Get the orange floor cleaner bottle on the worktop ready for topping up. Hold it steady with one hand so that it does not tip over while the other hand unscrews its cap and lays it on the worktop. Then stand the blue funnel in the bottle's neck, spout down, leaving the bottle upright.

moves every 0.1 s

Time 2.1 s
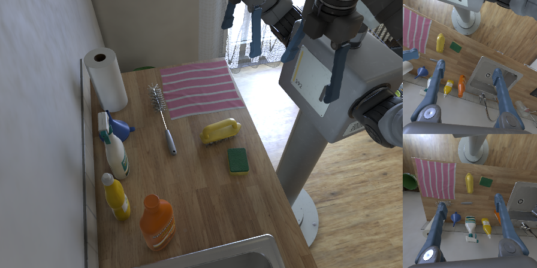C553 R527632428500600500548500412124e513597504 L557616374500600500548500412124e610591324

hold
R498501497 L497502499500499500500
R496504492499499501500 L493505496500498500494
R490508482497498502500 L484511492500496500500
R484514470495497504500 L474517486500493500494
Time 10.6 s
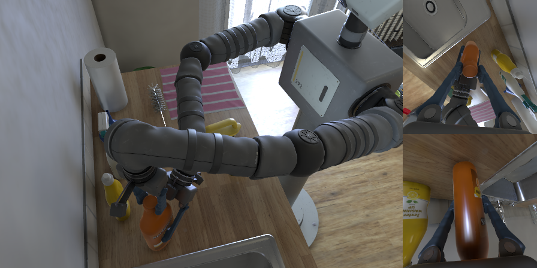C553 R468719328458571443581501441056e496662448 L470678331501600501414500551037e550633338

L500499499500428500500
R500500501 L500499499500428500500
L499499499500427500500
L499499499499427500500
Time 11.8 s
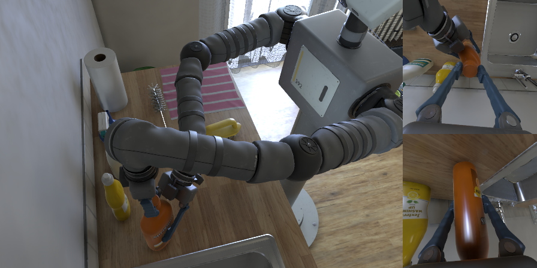C553 R468719328458571444581501441056e496662448 L470678331500600500520500402037e549637337

L500498500500462500500
L500497499500473500500
L500496500500481500500
hold
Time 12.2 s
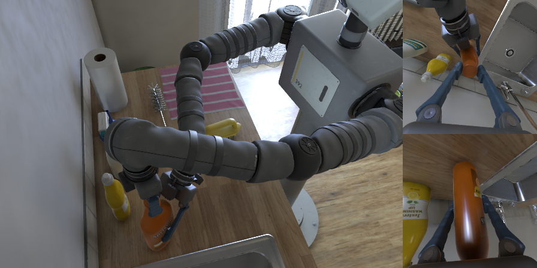C553 R468719328458571444581501441056e496662448 L470677331500600500548500412037e549637338

hold
hold
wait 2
L500497500
L500495500
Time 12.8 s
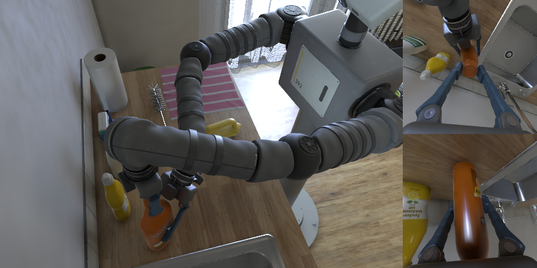C553 R468719328458571444581501441056e496662448 L470676331500600500550500414037e549636338

L500490500
L500487500
L500486500
L501488500
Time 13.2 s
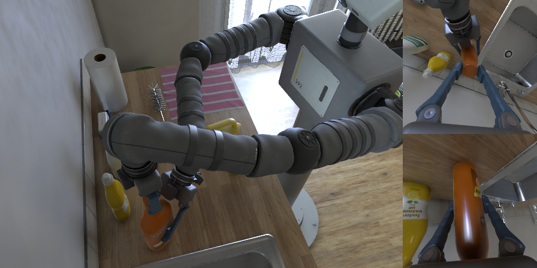C553 R468719328458571444581501441056e496662448 L470673331500600500550500414037e548634341

L507492501500502500500
L515495503500506500500
L529497505500512500500
L542499507500518500500
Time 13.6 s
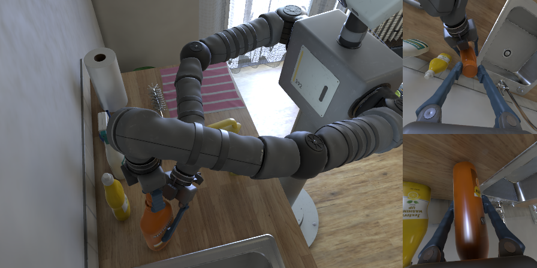C553 R468719328458571444581501441056e496662448 L473671331500600500546500411037e552633335

L556504510501524500500
L567510512501530499500
L573522513501535499500
L573533513501538498500
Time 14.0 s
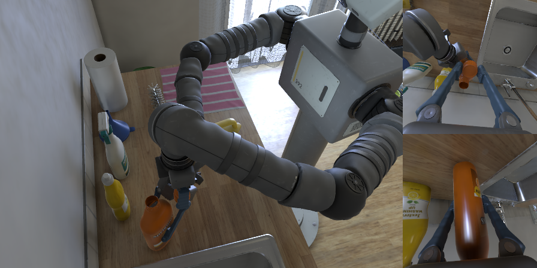C553 R468719328458571444581501441056e496662448 L488672334498600499524500403037e567637315

L566546511501539498500
L558557510501538498500
L547567508501536498500
L538574507501533499500
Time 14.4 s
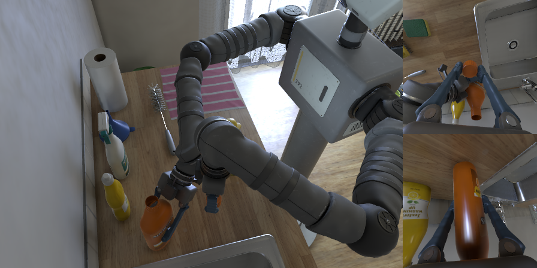C553 R468719328458571444581501441056e496662448 L509688337499600499480499402037e581648302

L528579506501530499500
L520581504501527500500
L514578503500524500500
L509573502500520500500
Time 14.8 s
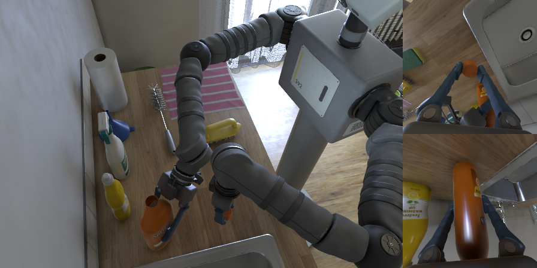C553 R468719328458571444581501441056e496662448 L517713338500600500451500413037e588662297

L505562502500515500500
L503550501500510500500
L502537501
L501527500
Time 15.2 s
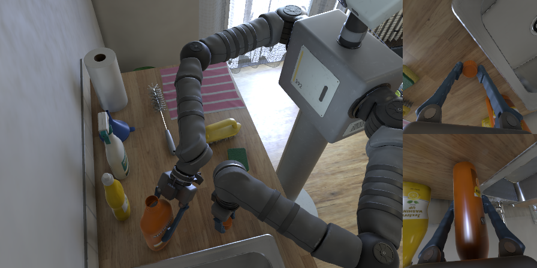C553 R468719328458571444580501441056e496662448 L518730339500600500440500420037e590671297

L500519500
L500513500500501500522
L500508500
hold
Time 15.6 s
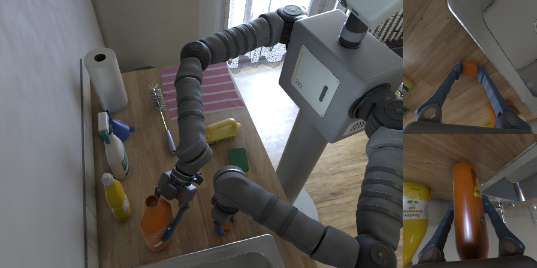C553 R468719328458571444580501441056e496662448 L518735339500600500439500421038e590674297

hold
hold
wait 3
R500499500499500500538
hold
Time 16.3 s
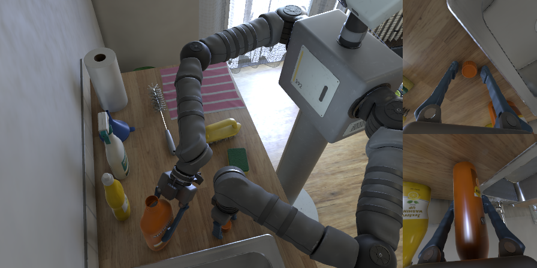C553 R468719328458571444580501441056e496662448 L518735339500600500439500421060e590674297

hold
hold
hold
hold
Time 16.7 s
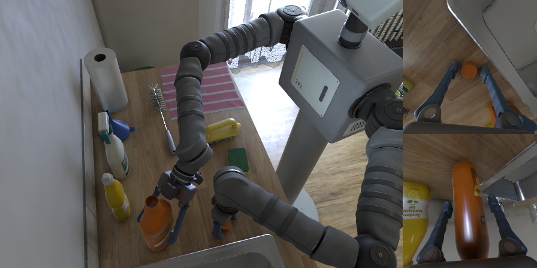C553 R468718328458571443580500441095e496662448 L518735339500600500439500421060e590674297

R501500501 L500498500
R503496504 L500492500
R506489508 L500483500
R511477515 L500468501501500501500
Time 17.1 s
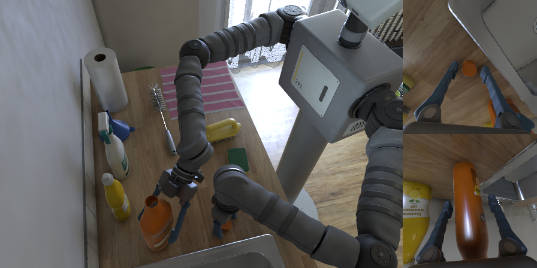C553 R469717329458571443580500441095e495661449 L518733339500600500439500421060e590673297

R516467522 L499453501502501502508
R521457529 L499438502504504504500
R524452534501500499500 L498428503505507507517
R522451539 L497421505508510510500
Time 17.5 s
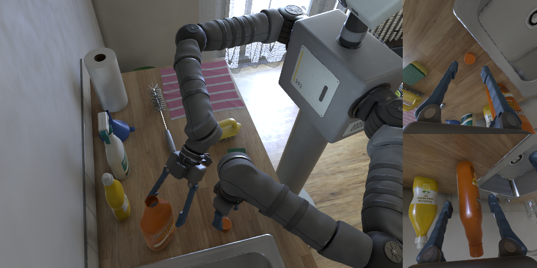C553 R475704338458570443580500441095e492652456 L518714339495600504435500424071e591666296

R517453543501502498495 L497418506509512513524
R505460550502504498500e492470542 L496416508510514515500
R492467557503506497490 L496415509511515517510
R478477565504508496500 L495415510511516519500
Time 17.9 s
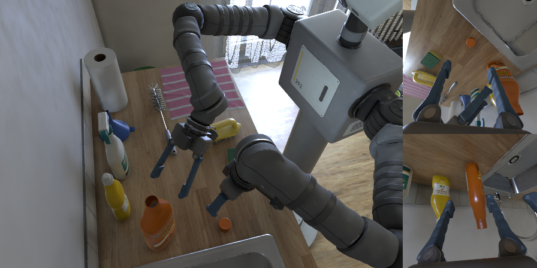C553 R477693350457572445579500438084e490642469 L517692341483597514427497432096e596658294

R468484570504510495494 L494415511511517521509
R462490573504512494500 L494415512511518524500
R459494574504512494495 L493415514511518526510
R457497574504512495500 L492415516511519530500
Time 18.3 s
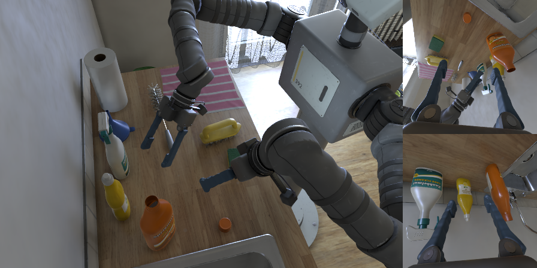C553 R467689372455576452571498430073e488638486 L515666345465589530417486446115e600654293

R456500574504512495494 L492419517510519532507
R455502574504513495500e503503554 L491426518509518534500
R455504573504513496494 L492438517508516532500
R455507573504513496500 L493454514506513526500
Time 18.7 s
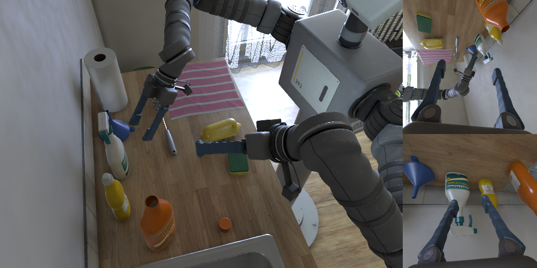C553 R452689398454580462560497420061e489638504 L512641351444567549417459461122e602655292

R454510572504513496495 L495469510505509519500
R453513572504513496500
R454515570503513497495
R457515565503512497500
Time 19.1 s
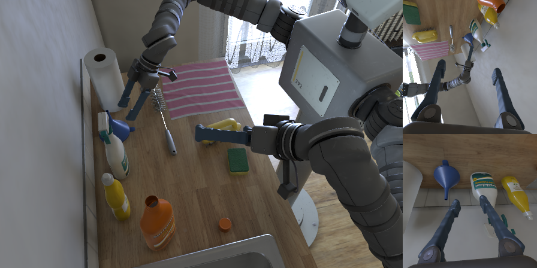C553 R438693419452583471549498413051e492640517 L511635353439558554421451464122e602658292

R462515557503510498500
R470512543503508498500 L500500500
R479509530502506499500
R488505517
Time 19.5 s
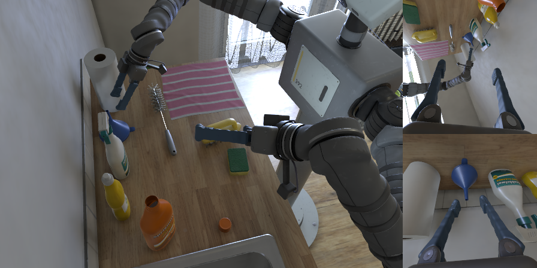C553 R429697433452585477542499409051e493643524 L511635353439558554421451464122e602658292

hold
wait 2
R500500500
hold
R500501500
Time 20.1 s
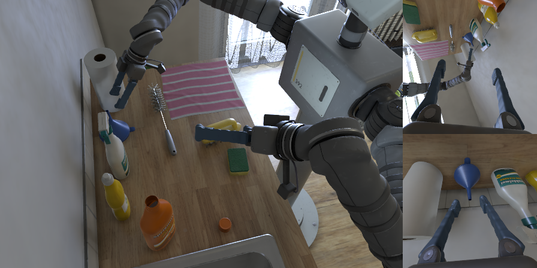C553 R428697434452585478540499409051e494643525 L511635353439558554421451464122e602658292

R499503499
R496507498
R492513497
R489520496501499500497
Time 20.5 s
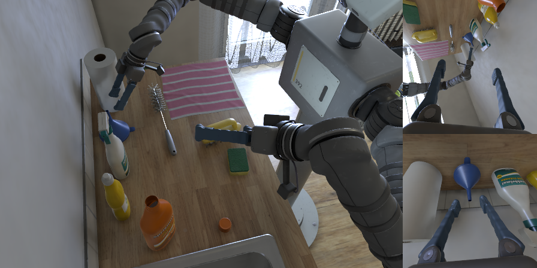C553 R427699433452585478541499409051e493644524 L511635353439558554421451464122e602658292

R486527495
R484530494501499500492
R483530493
R484528493500500501495
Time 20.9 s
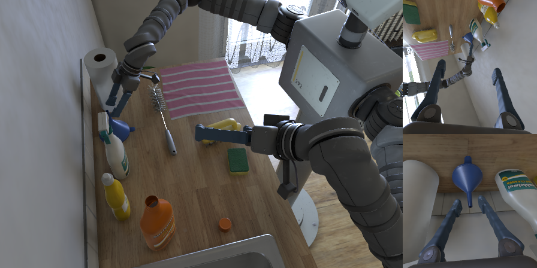C553 R422708432452585478541500409039e491648521 L511635353439558554421451464122e602658292

R487524495
R489519496
R493514497
R495509498
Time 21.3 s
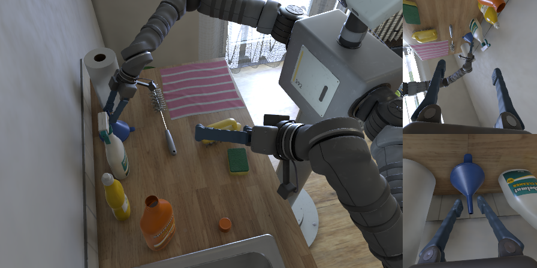C553 R419714430451585478541500409038e490651518 L511635353439558554421451464122e602658292

hold
R499502499500500500497
hold
R500500500500500500470
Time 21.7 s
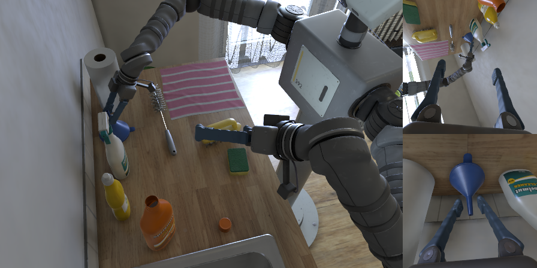C553 R418715430451585478541500409035e490652517 L511635353439558554421451464122e602658292

hold
hold
R500500500
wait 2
R501496500
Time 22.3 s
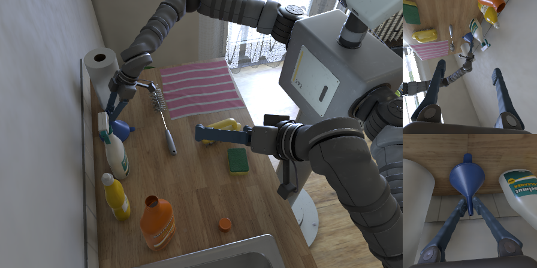C553 R418715430451585478541500409015e490652517 L511635353439558554421451464122e602658292

R502491501
R504482502
R507473504
R513462506497502498500
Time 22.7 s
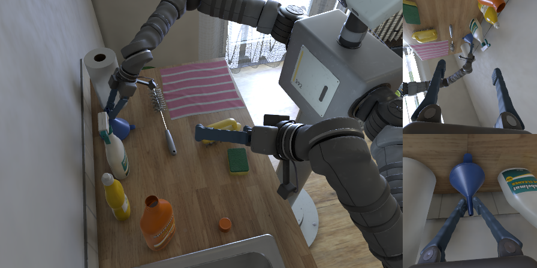C553 R419711431451585478541500409015e490650518 L511635353439558554421451464122e602658292

R520455509494503496500
R530449513488507493500
R539446516483509489500
R547444515478512486500
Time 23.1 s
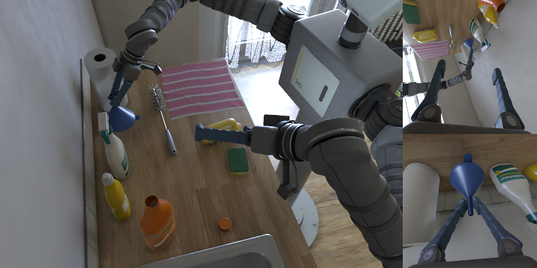C553 R425698433454585474537492408015e494645526 L511635353439558555421451464122e602658292

R553443513474514482500
R557443507472516479500
R559443500471517476500
R560444491471517473500
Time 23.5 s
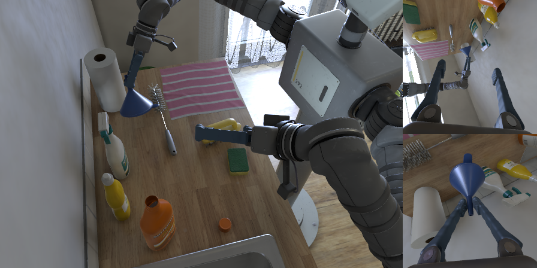C553 R443679437465582455516458411015e501645539 L511635353439558555421451464122e602658292

R560446482472516471500
R560450472473516469500
R558453463474515467500
R556458453475514466500
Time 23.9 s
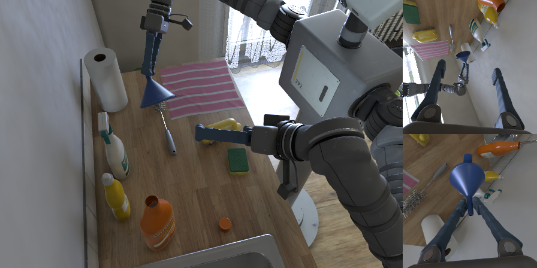C553 R461663430479575437484434426015e503645543 L511635353439558554421451464122e602658292

R552462446477513466500
R549467440479511466500e485501476
R546471435481510467500
R542475431483508468500
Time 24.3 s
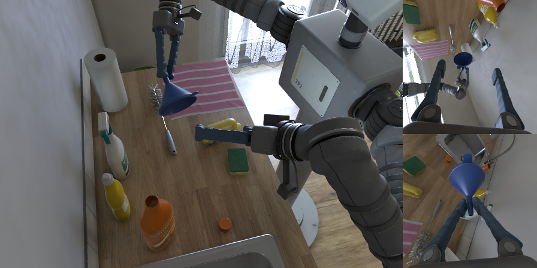C553 R475653415492565425455430444015e499645536 L511635353439558554421451464122e602658292

R539479429485507469500
R534483432487506471500
R529487438489505475500
R522490451492503481500
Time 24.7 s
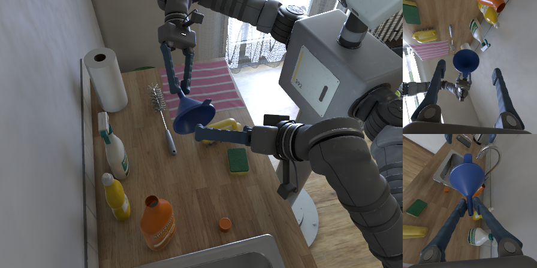C553 R487646391506552415428443460015e492646523 L511635353439558554421451464122e602658292

R515494465494502486500
R509496479
hold
hold
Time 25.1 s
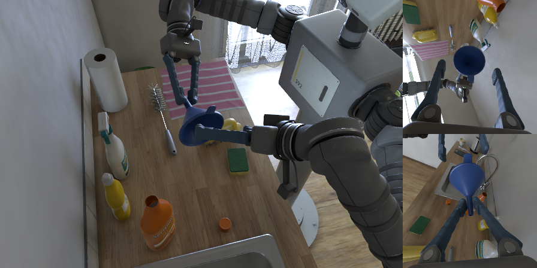C553 R491645382511547412421450464015e490648516 L511635353439558554421451464122e602658292

hold
hold
L498502502
L496504504
L492508508
